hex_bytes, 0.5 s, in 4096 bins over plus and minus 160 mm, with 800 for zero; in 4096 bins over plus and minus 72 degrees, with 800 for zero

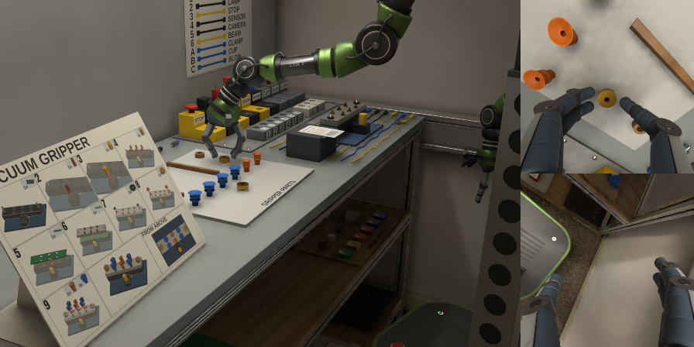R 702 719 1863, -14 87 48, -4 -49 87, 126, tips 0 -75 146, 12 74 147, -12 74 147. L -97 540 1608, 0 100 0, -99 0 -13, 35, tips 0 27 146, 12 -26 147, -12 -26 147. Base. Camera 1440, 0 35 94, 100 -1 0

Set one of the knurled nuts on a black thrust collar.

8008008008008008000008008008008008008008008008007FF802875800800800B86800800800800800800800800800800800800
